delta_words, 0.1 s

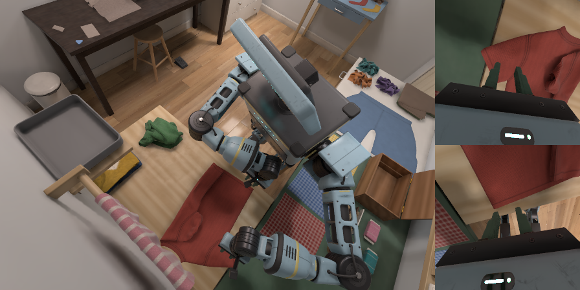R 279 863 284, -7 100 6, -76 -9 65, 34. L 160 869 -10, -13 98 -15, -84 -3 54, 31. Base. Camera 1709, 12 87 47, 99 -14 0

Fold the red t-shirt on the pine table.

R right 2 down 6 near 2 ccw 1 tipright 1 L right 3 down 5 near 1 tipaway 0 B500500500
